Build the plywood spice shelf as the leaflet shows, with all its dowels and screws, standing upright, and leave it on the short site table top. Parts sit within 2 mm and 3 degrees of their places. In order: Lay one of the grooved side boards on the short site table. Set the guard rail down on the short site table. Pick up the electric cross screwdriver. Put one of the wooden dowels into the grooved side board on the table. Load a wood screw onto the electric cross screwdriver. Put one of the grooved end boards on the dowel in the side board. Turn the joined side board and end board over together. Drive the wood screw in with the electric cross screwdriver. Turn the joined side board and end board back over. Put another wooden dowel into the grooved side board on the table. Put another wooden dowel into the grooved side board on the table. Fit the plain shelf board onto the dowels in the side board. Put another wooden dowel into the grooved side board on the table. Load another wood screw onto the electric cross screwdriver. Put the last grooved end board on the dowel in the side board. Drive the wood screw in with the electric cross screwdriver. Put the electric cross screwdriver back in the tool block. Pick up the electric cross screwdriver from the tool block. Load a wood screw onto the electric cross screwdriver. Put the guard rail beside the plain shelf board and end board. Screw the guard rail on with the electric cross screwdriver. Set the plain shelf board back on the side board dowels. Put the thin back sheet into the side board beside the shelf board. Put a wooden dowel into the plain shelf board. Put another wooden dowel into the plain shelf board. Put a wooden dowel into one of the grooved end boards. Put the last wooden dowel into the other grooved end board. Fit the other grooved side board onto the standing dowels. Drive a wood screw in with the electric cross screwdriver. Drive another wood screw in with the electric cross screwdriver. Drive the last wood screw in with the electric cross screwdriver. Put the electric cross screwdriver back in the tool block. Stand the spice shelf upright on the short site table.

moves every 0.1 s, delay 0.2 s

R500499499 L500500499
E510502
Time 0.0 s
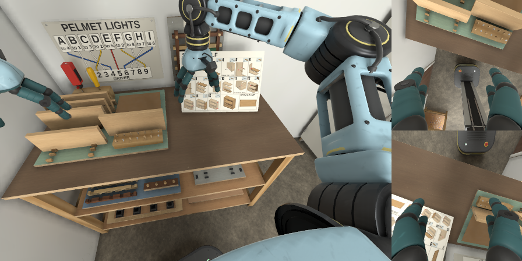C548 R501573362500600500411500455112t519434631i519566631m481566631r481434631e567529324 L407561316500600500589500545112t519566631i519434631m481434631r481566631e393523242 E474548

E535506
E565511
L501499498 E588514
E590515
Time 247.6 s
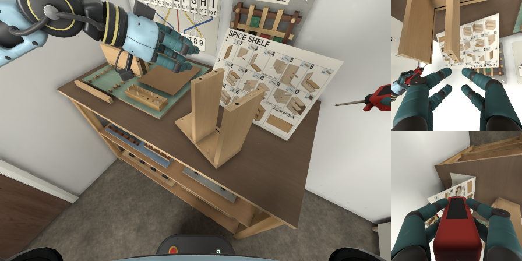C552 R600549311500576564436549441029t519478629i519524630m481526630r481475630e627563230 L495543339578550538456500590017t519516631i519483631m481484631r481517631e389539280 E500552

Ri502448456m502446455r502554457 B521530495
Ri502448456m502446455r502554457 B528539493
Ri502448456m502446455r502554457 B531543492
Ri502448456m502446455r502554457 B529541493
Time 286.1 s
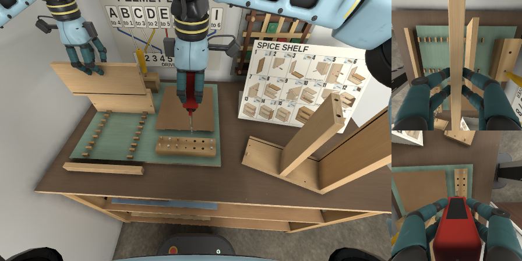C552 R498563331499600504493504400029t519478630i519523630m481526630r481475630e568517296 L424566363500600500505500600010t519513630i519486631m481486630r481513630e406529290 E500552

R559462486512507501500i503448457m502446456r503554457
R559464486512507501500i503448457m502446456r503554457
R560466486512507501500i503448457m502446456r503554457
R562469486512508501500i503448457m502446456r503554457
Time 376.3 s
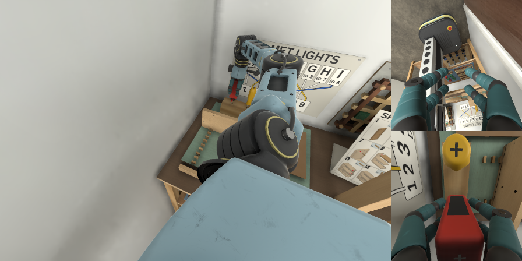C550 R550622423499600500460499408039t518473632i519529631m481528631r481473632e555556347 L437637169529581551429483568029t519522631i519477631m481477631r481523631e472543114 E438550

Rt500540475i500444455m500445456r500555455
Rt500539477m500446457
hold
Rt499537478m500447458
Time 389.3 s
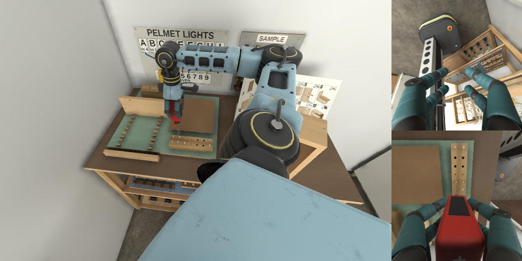C550 R480610369500600497488497401034t519477630i519527630m481524630r481475631e553552349 L437637169530581551429483568029t519522631i519477631m481477631r481523631e472543114 E438550

Ri502445453m502448456r502555455
R500499499i502445453m502448456r502555455
R501501499i502445453m502448456r502555455
R501504499i502445453m502448456r502555455
R501506499500500499500i502445453m502448456r502555455
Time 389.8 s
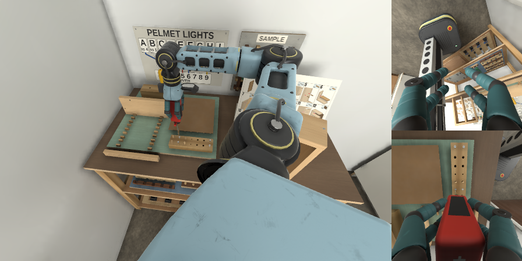C550 R480610369500600497488497401034t519477630i519527630m481524630r481475631e553552349 L437637169530581551429483568029t519522631i519477631m481477631r481523631e472543114 E438550

R501507499i502445453m502448456r502555455
R500507499i502445453m502448456r502555455
R500505499i502445453m502448456r502555455
R501503499501500500500i502445453m502448456r502555455
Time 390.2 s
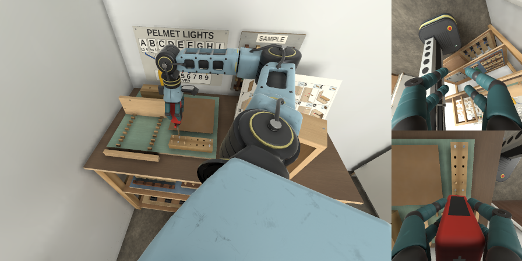C550 R480613369501600497488497401034t519477630i519527630m481524630r481475631e552552349 L437637169530581551429483568029t519522631i519477631m481477631r481523631e472543114 E438550

R501502500i502445454m502448456r502555455
R501502500i502445453m502448456r502555455
Ri502445453m502448455r502555455
Ri502445454m502448456r502555455
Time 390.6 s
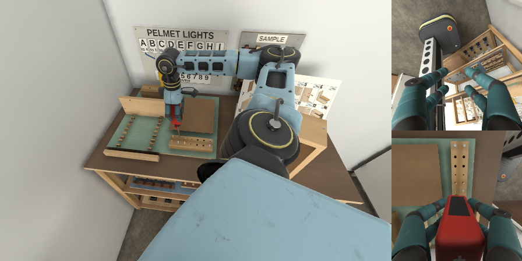C550 R480614369501600497488498401034t519477630i519527630m481524630r481475631e552553349 L437637169530581551429483568029t519522631i519477631m481477631r481523631e472543114 E438550

Ri502445454m502448456r502555455
Ri502445454m502448456r502555455
R501499500t499536482i502445454m502448456r502555455
R501496500i502445454m502448456r502555455
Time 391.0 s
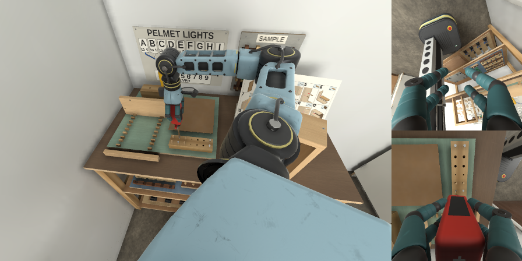C550 R480614369501600498488498401034t519477630i519527630m481524630r481475631e552553349 L437637169530581551429483568029t519522631i519477631m481477631r481523631e472543114 E438550

R500492500i502445453m502448456r502555455
R500487499i502445453m502448456r502555455
R500482499i502445453m502448456r502555455
R501478499i502445453m502448456r502555455
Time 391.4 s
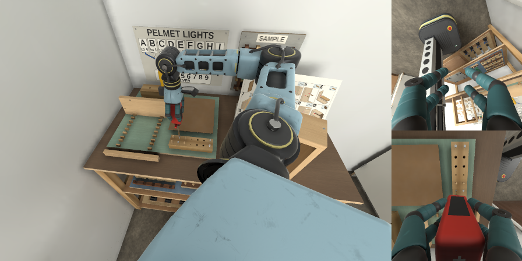C550 R480613369501600498488498401034t519477630i519527630m481524630r481475631e552552349 L437637169530581551429483568029t519522631i519477631m481477631r481523631e472543114 E438550

R501476499i502445453m502448456r502555455
R501477499i502445453m502448456r502555455
R500479499i502445453m502448456r502555455
R500486499i502445453m502448456r502555455
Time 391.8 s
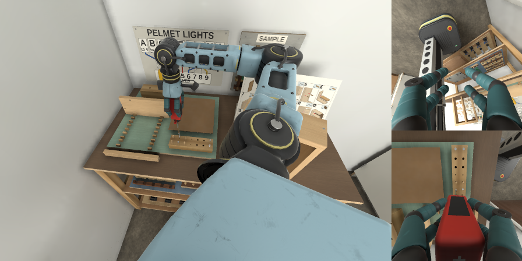C550 R480607369501600498488498401034t519477630i519527630m481524630r481475631e553552349 L437637169530581551429483568029t519522631i519477631m481477631r481523631e472543114 E438550

Ri502445453m502448456r502555455
Ri502445453m502448456r502555455
Ri502445453m502448456r502555455
Ri502445453m502448456r502555455
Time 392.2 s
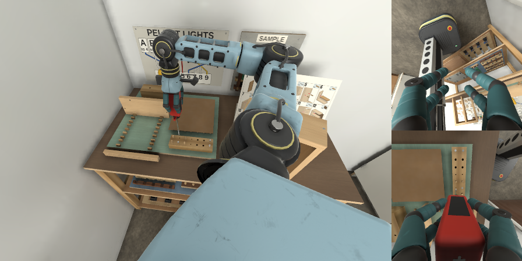C550 R480602369501600498488498401034t519477630i519527630m481524630r481475631e553552349 L437637169530581551429483568029t519522631i519477631m481477631r481523631e472543114 E438550

Ri502445453m502448456r502555455
Ri502445453m502448456r502555455
R501499499i502445453m502448456r502555455
Ri502445453m502448456r502555455
Ri502445453m502448456r502555455
Ri502445453m502448456r502555455
Ri502445453m502448456r502555455
Ri502445453m502448456r502555455
Ri502445453m502448456r502555455
R501492498502498502500i502445453m502448456r502555455
R501482495504496505500i502445453m502448456r502555455
R501466491508492509500i502445453m502448456r502555455e515505491
R500451487512488513500i502445453m502448456r502555455e519508489
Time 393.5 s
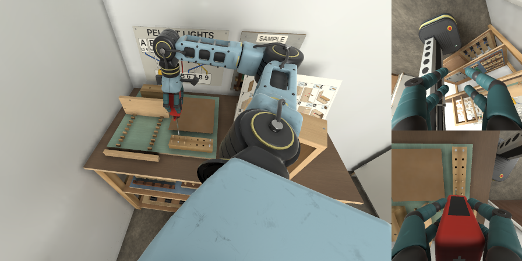C550 R480601369500600499489499401034t519477630i519527630m481524630r481475631e553552349 L437637169530581551429483568029t519522631i519477631m481477631r481523631e472543114 E438550

R500441484515485515500i502445453m502448456r502555455e520510488
R500437483516484517500i502445453m502448456r502555455e516509489
R500437484516484517500i502445453m502448456r502555455
R500437484515483517500i502445454m502448456r502555455
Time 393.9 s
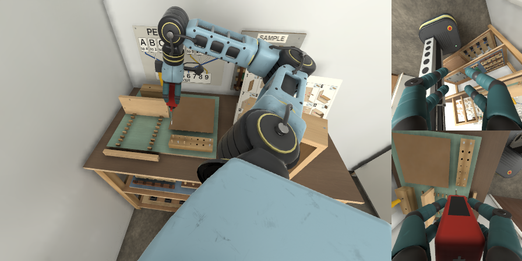C550 R479584365484598512502512401034t519477630i519527630m481524630r481475631e559553345 L437636169530581551429483568029t519522631i519477631m481477631r481523631e472543114 E438550

R500437485515483517500i502445454m502448456r502555455
R500437485515483517500i502445454m502448456r502555455
R500444486514485516500i502445453m502448456r502555455
R500454488512488513500i502445453m502448456r502555455
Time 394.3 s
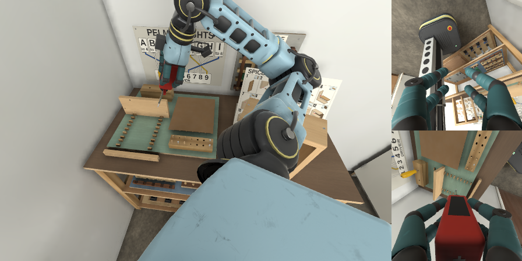C550 R478563360460589524517532407034t519477630i519527630m481524630r481475631e563556342 L437637169530581551429483568029t519522631i519477631m481477631r481523631e472543114 E438550

R500469492508492509500i502445453m502448456r502555455e497502501
Ri502445454m502448456r502555455
Ri502445454m502448456r502555455
Ri502445454m502448456r502555455
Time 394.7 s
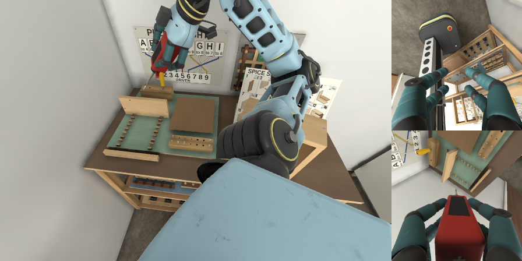C550 R478548357445578529523547415034t519477630i519527630m481524630r481475631e564557342 L437637169530581551429483568029t519522631i519477631m481477631r481523631e472543114 E438550

Ri502445453m502448456r502555455
Ri502445453m502448456r502555455
Ri502445454m502448456r502555455 B500499497
Ri502445454m502448456r502555455 B499497489
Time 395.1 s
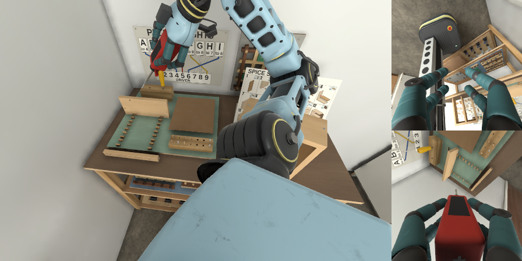C550 R478547357444578528523548415034t519477630i519527630m481524630r481475631e563557342 L437637169530581551429483568029t519522631i519477631m481477631r481523631e472543114 E438550

Ri502445454m502448456r502555455 B498494479
Ri502445453m502448456r502555455 B497491468
Ri502445453m502448456r502555455 B497488457
R502499501i502445454m502448456r502555455 B496486448
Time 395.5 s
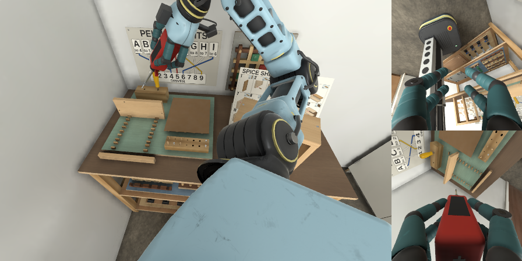C550 R478547357444578529523548415034t519477630i519527630m481524630r481475631e562557343 L437637169530581551429483568029t519522631i519477631m481477631r481523631e474543113 E438550

Ri502445454m502448456r502555455 B495483440
Ri502445454m502448456r502555455 B493481433
Ri502445453m502448456r502555455 B493480427
Ri502445453m502448456r502555455 B493479423
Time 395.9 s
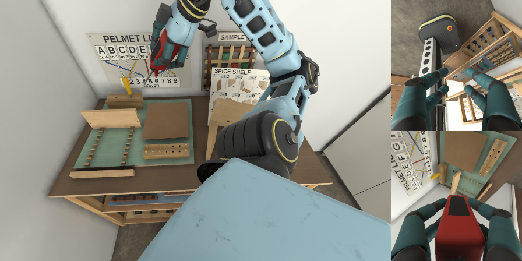C550 R478547357444578528523548415034t519477630i519527630m481524630r481475631e564557342 L437637169530581551429483568029t519522631i519477631m481477631r481523631e472543114 E438550

Ri502445454m502448456r502555455 B493478420
Ri502445454m502448456r502555455 B492478418
Ri502445453m502448455r502555454 B492478418
Ri502445453m502448456r502555455 B492478421
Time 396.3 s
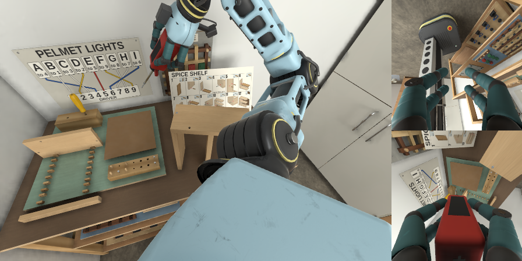C550 R478547357444578528523548415034t519477630i519527630m481524630r481475631e564557342 L437637169530581551429483568029t519522631i519477631m481477631r481523631e472543114 E438550

Ri502445453m502448455r502555454 B493479424
Ri502445454m502448456r502555455 B493480429
Ri502445454m502448456r502555455 B494482435
Ri502445453m502448455r502555454 B495484442
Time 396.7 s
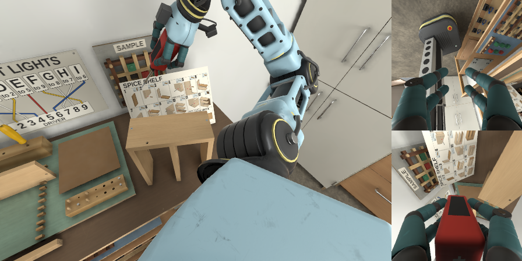C550 R478547357444578528523548415034t519477630i519527630m481524630r481475631e559557342 L437636169530581551429483568029t519522631i519477631m481477631r481523631e474543112 E438550

Ri502445453m502448456r502555455 B496487451
Ri502445453m502448455r502555454 B497489460
Ri502445454m502448456r502555455 B497492471
Ri502445454m502448456r502555455 B498495481
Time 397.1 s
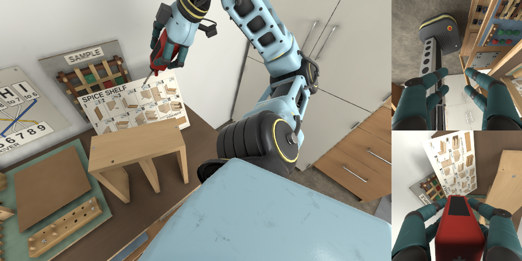C550 R478547357444578528523548415034t519477630i519527630m481524630r481475631e561557342 L437636169530581551429483569029t519522631i519477631m481477631r481523631e473543112 E438550

Ri502445453m502448455r502555454
Ri502445453m502448456r502555455
Ri502445453m502448455r502555454
Ri502445453m502448455r502555454
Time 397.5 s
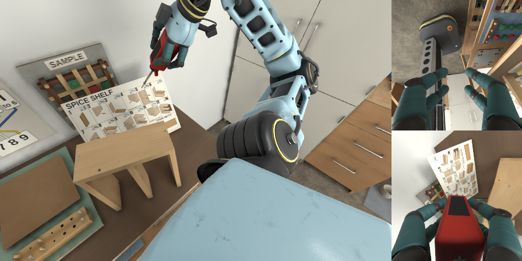C550 R478547357444578528523548415034t519477630i519527630m481524630r481475631e563557342 L437636169529581551429483568029t519522631i519477631m481477631r481523631e472543114 E438550

Ri502445453m502448455r502555454
Ri502445453m502448455r502555454
Ri502445453m502448455r502555454
Ri502445453m502448455r502555454
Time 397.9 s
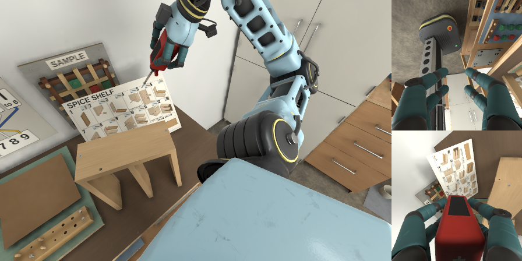C550 R478547357444578528523548415034t519477630i519527630m481524630r481475631e564557342 L437637169530581551429483568029t519522631i519477631m481477631r481523631e472543114 E438550

Ri502445453m502448455r502555454
Ri502445453m502448455r502555454
Ri502445453m502448455r502555454
R501499499i502445453m502448455r502555454
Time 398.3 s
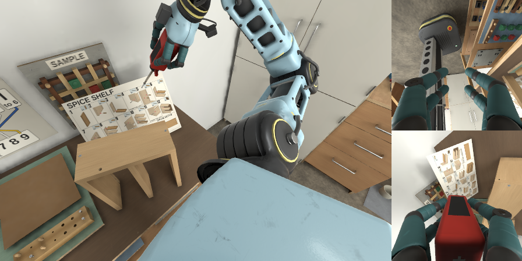C550 R478547357444578528523548415034t519477630i519527630m481524630r481475631e563557342 L437637169529581551429483568029t519522631i519477631m481477631r481523631e472543114 E438550

Ri502445453m502448455r502555454
Ri502445453m502448455r502555454 E507501
Ri502445453m502448455r502555454 E527501
Ri502445453m502448455r502555454 E558502
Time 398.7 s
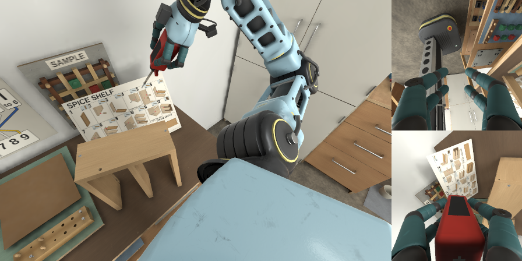C550 R478547357444578528523548415034t519477630i519527630m481524630r481475631e564557342 L437637169530581551429483568029t519522631i519477631m481477631r481523631e472543114 E438550

Ri502445453m502448455r502555454 E592503
Ri502445453m502448455r502555454 E622503
Ri502445453m502448455r502555454 E642504
Ri502445453m502448455r502555454 E652504
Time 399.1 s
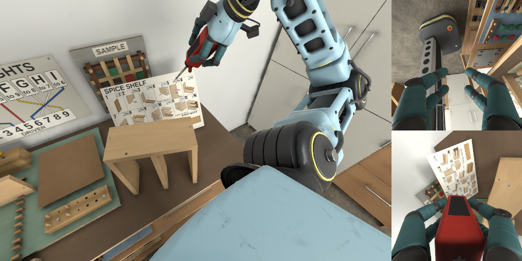C550 R510547358453578542501548412034t519477630i519527630m481524630r481475631e589557323 L423636187541581542449483584029t519522631i519477631m481477631r481523631e443542125 E453550

Ri502445453m502448455r502555454 E649504
Ri502445453m502448455r502555454 E635504
Ri502445453m502448455r502555454 E610503
Ri502445453m502448455r502555454 E576502
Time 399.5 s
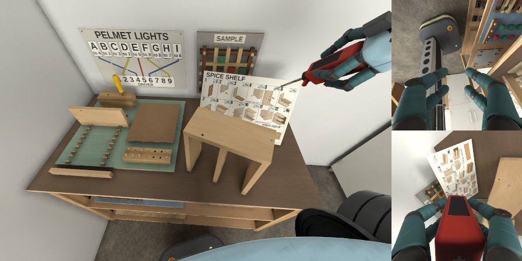C551 R575547335482578560455548425034t519477630i519527630m481524630r481475631e624557263 L411636235557581514501483598029t519522631i519477631m481477631r481523631e395542171 E484551

Ri502445453m502448455r502555454
Ri502445453m502448455r502555454
Ri502445453m502448455r503555454
Ri502445453m502448455r503555454
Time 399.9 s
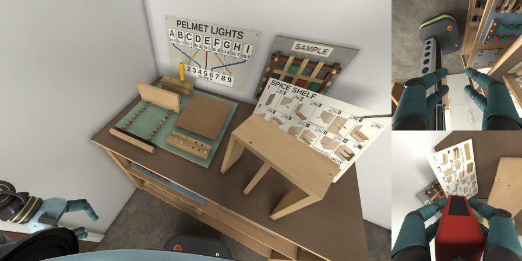C552 R608547299506578562429548447034t519477630i519527630m481524630r481475631e626557214 L418636269558581491538483591029t519522631i519477631m481477631r481523631e380542216 E507552

Ri502445453m503448455r503555454
Ri502445453m503448455r503555454
Ri502445453m503448455r503555454
Ri502445453m503448455r503555454 L500500504500500501500t500509500i500492500m500492500r500508500
Ri502445453m503448455r503555454 L502501514501500503500
Ri502445453m503448455r503555454 L504501529501500506500
